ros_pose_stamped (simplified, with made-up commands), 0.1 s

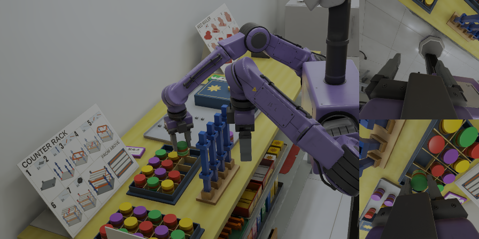R 568 -55 123, -1 -1 -100, 91 42 -1, 42. L 333 302 347, 0 0 -100, -1 -100 0, 94. Base. Camera 327 1344 1035, 15 -86 -49, -99 -11 -11
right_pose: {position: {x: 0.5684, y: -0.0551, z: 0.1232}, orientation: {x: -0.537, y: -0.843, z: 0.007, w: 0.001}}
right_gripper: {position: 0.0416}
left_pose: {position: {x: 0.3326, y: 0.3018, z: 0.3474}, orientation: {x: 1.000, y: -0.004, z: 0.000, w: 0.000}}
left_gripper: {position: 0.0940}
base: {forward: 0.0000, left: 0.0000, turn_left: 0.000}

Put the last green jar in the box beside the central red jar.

right_pose: {position: {x: 0.5746, y: -0.0213, z: 0.1171}, orientation: {x: -0.530, y: -0.848, z: 0.003, w: 0.001}}
right_gripper: {position: 0.0316}
left_pose: {position: {x: 0.3323, y: 0.3018, z: 0.3473}, orientation: {x: 1.000, y: -0.004, z: 0.000, w: 0.001}}
